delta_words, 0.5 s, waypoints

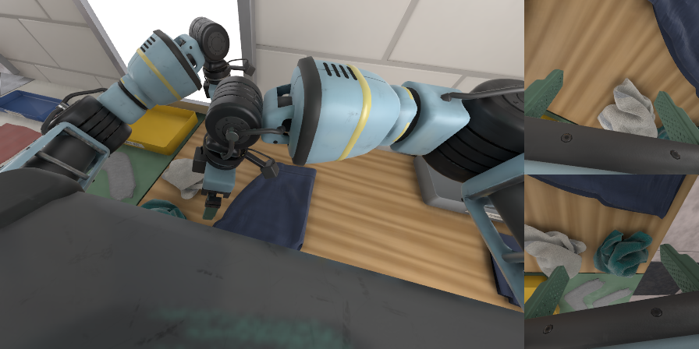R -111 336 194, -37 93 -2, 5 0 -100, 110. L -109 356 476, 5 100 1, 5 0 -100, 109. Base. Head 15 55. Camera 1368, 0 82 57, 100 0 0

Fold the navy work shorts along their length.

R right 30 down 14 away 20 cw 2 tipright 3 close 8 L right 17 down 13 near 5 cw 2 tipright 4 close 8 B500500500 E499500
